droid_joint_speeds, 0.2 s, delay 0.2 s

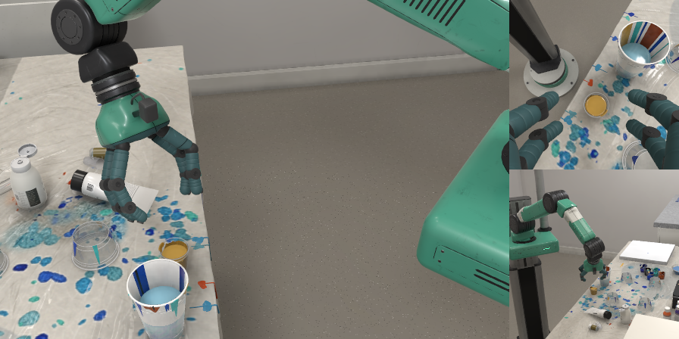R joints -21 59 72 20 79 -63, 492 253 118, -54 15 -83, 26 97 1, 72, tips 18 -44 146, 18 44 147, -18 44 147, -18 -44 147. Torso joints 792. Camera 36 657 658, 46 -62 -63, -81 -59 0

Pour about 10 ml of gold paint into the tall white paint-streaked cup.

[0.00, 0.01, 0.01, 0.00, -0.01, -0.01, 0.43, 0.000, 0.000, 0.000, 0.000, 0.000, 0.000, 0.000, 0.000, 0.000, 0.000, 0.000, 0.000, 0.000]
